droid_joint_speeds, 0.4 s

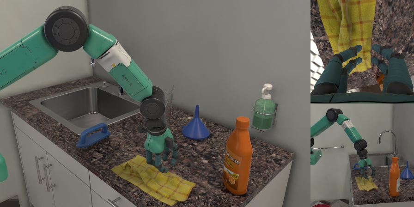R joints 30 52 90 17 29 -51, 583 -264 62, 22 4 -98, 97 11 22, 23, tips 18 -7 147, 18 31 147, -18 31 147, -18 -8 147. Torso joints 932. Camera 8 -855 636, 62 68 -39, 74 -67 1

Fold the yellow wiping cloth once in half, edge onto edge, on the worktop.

[-0.27, -0.21, 0.44, -0.52, 0.01, 0.69, 0.82, 0.000, 0.000, 0.000, 0.000, 0.000, 0.000, 0.000, 0.000, 0.000, 0.000, 0.000, 0.000, 0.000]
